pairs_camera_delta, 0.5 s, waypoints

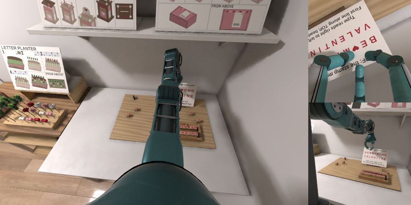R 119 -120 802, -3 25 97, -50 -84 20, 25, tips 0 -21 152, 18 10 153, -18 10 152. Base. Camera 724, 0 -64 -76

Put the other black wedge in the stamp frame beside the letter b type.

position x=-62 y=-24 z=+13 rotation rx=+7.7 ry=+17.5 rz=+48.4 grip=-1 index index_x=+0 index_y=+0 index_z=+0 middle middle_x=+0 middle_y=+0 middle_z=+0 | base forward=+0 left=+0 turn_left=+0.0
